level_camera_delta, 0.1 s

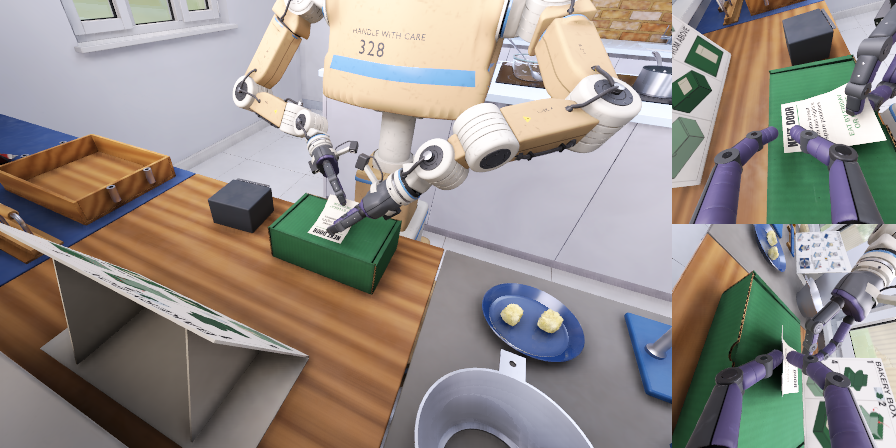R 24 400 599, 35 41 -84, -25 -82 -51, 2, tips 0 -9 145, 0 10 146. L 9 396 507, -68 70 22, 45 17 88, 13, tips 0 15 147, 0 -14 147. Base. Camera 1319, 1 61 79, 100 -2 0

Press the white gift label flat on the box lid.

R500500500500500500513t500490501i500504500 L484512500499499500501i500500500 B500500500
